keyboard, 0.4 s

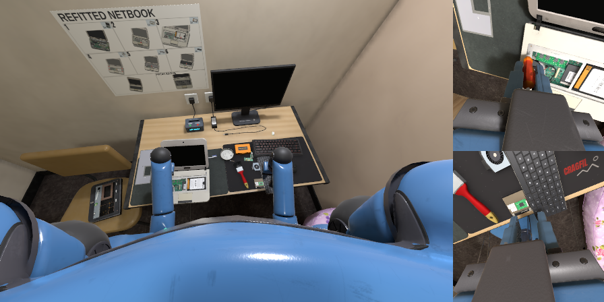R 216 755 279, 0 100 0, 99 0 -10, 30. L -320 759 283, -26 97 -1, 96 26 6, 20. Base. Head -5 60. Camera 1614, 0 87 50, 100 0 0

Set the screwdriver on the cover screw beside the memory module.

L> a2 w1 l2 x20
